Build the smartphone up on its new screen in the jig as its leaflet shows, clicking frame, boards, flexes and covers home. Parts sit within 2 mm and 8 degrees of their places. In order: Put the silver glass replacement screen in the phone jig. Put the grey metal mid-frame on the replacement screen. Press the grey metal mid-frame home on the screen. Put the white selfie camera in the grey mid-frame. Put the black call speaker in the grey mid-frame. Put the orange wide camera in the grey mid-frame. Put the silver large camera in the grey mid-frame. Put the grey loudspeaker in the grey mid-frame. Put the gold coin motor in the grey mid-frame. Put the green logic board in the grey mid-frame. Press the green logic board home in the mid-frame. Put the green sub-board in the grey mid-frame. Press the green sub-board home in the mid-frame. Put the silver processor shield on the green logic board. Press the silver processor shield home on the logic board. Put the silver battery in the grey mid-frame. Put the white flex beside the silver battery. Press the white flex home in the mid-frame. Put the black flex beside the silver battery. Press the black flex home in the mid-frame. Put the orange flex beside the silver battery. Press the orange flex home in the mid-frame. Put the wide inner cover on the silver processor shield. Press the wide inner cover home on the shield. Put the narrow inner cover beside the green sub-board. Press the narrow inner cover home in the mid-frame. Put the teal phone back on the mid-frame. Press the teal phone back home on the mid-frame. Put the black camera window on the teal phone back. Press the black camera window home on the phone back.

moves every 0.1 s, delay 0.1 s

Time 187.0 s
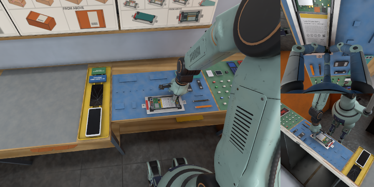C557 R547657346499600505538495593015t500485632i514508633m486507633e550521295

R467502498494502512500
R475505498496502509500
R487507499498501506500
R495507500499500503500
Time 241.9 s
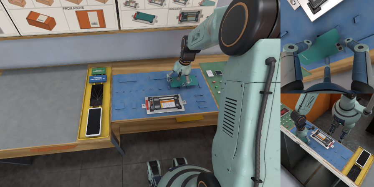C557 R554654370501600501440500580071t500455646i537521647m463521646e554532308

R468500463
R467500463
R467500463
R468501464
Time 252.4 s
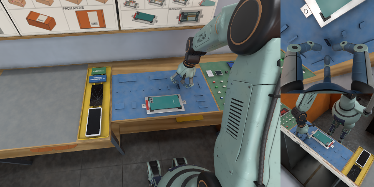C557 R560653366500600499441501580032t500476633i520512632m479512633e555529305

R503505504
R502506502
R501504501
R500502500
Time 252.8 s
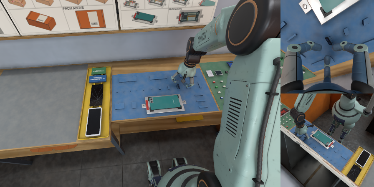C557 R561655368500600499441501581032t500476633i520512632m479512633e556531306

hold
hold
R501502499
R502505499
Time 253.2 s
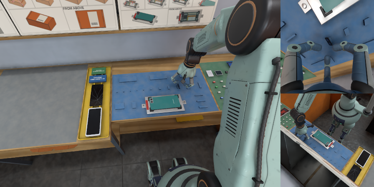C557 R561655368500600499441500581032t500476633i520512632m479512633e556531307

R503510498
R502514498
R501513499
R501510500
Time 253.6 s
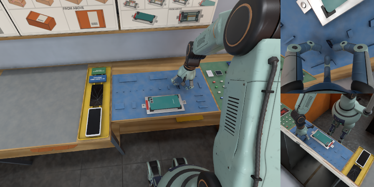C557 R562660368500600499441501581032t500476633i520512632m479512633e557533308

R500507500
R500505500
R500504500
R501503500
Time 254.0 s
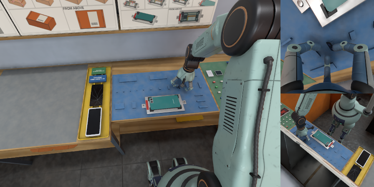C557 R562663368500600499441501581032t500476633i520512632m479512633e557534310

R501502500
R501502500
R502502500
R503502501
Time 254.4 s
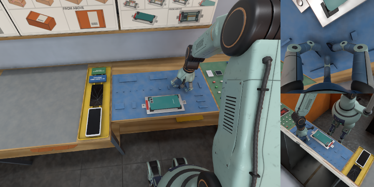C557 R563664368500600499441501581032t500476633i520512632m479512633e557535311

R503501501
R504500500
R504500500
R504500500
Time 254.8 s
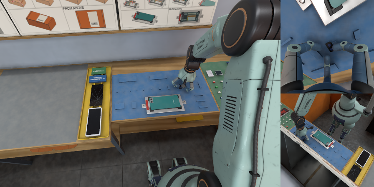C557 R564664368500600499441501581032t500476633i520512632m479512633e558535311

hold
hold
R498500500
R495499500
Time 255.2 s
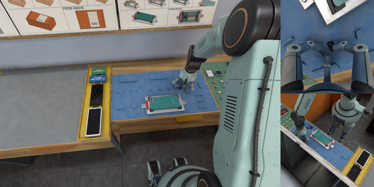C557 R565664368500600499441500581032t500476633i520512632m479512633e558536311

R494494498502500501500
R493490496504500502500
R492490493505500504500
R490492492506500504500
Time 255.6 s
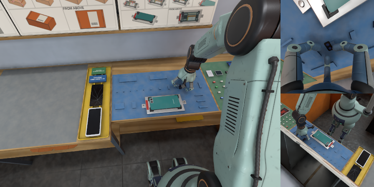C557 R562661367498600503441496581032t500476633i520512632m479512633e557533309

R494495495504500503500
hold
hold
hold
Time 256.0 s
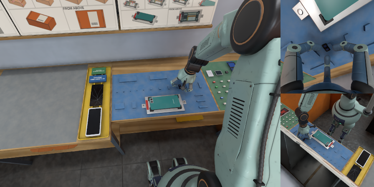C557 R560660365494600508441490580032t500476633i520512632m479512633e557529305

R497506501
R495512502500501500500
R497513502
R499510501
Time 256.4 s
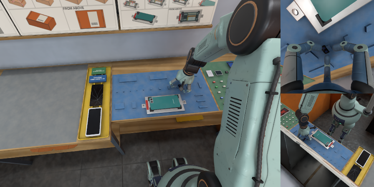C557 R559663366494600508442491581032t500476633i520512632m479512633e557531307

R500507500
R500504501
R500502503
R499501506
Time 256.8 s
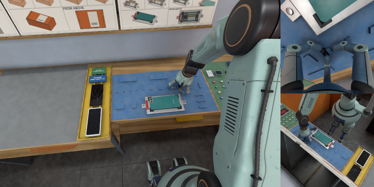C557 R559666366494600508442490581032t500476633i520512632m479512633e557533309

R499501507
R499500507
R499500507
R500500507
